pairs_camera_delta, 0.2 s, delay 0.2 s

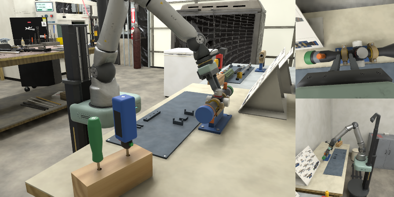R 290 -27 973, 41 91 3, -51 26 -82, 27. Base. Camera 378, -2 -96 -30

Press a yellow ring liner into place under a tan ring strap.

position x=-12 y=+7 z=+9 rotation rx=+0.1 ry=+0.0 rz=+0.0 | base forward=+0 left=+0 turn_left=+0.0
